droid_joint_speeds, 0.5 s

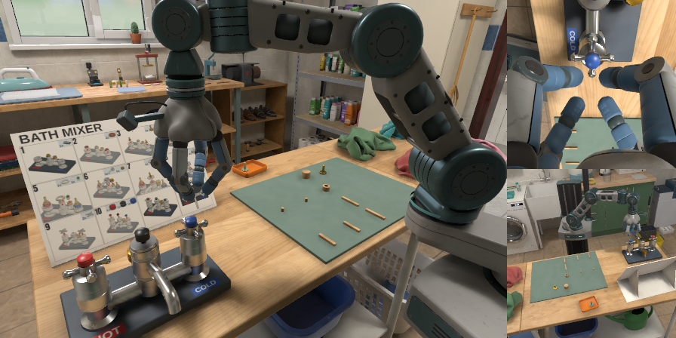R joints -26 -40 32 62 -1 87 99, 387 495 222, 0 0 -100, 86 -51 0, 31, tips 0 -26 156, 25 0 155, 0 24 156, -24 0 155. Torso joints 572. Base. Camera -105 592 478, 84 -36 -41, -39 -92 2

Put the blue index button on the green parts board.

[-0.06, 0.05, 0.05, -0.07, 0.17, 0.01, -0.13, 0.77, 0.000, -0.009, 0.002, 0.013, 0.000, 0.006, 0.000, 0.015, 0.006, -0.013, 0.000, 0.006, 0.000, 0.000, 0.000, 0.000]
